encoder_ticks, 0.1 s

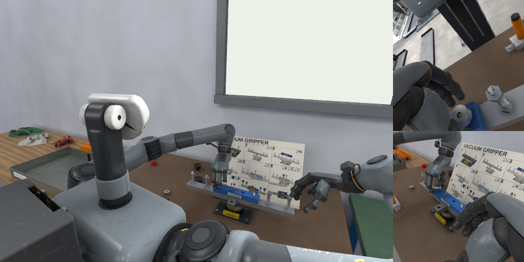R joints 101 107 -109 96 -23 72 143, 463 -301 246, -38 44 -81, 77 64 0, 47, tips 17 15 124, 26 78 125, 6 79 124, -13 40 67. L joints 84 31 -61 62 118 -110 -106, 577 52 125, 4 -1 -100, 94 34 4, 44, tips 17 -16 124, 26 -76 125, 6 -77 124, -13 -40 66. Torso joints 589. Base. Camera -157 -370 648, 76 56 -31, 59 -81 -1
3196,3266,805,3135,1784,2870,3672,47,17,15,124,26,78,125,6,79,124,-13,40,67,3007,2405,1350,2754,3392,801,847,44,17,-16,124,26,-76,125,6,-77,124,-13,-40,66,589,0,0,2048

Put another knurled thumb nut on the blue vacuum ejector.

3197,3267,805,3137,1784,2870,3672,47,17,15,124,27,78,125,6,78,125,-13,40,67,3018,2418,1363,2763,3405,791,879,43,17,-16,124,26,-76,124,6,-77,124,-13,-40,66,589,0,0,2048
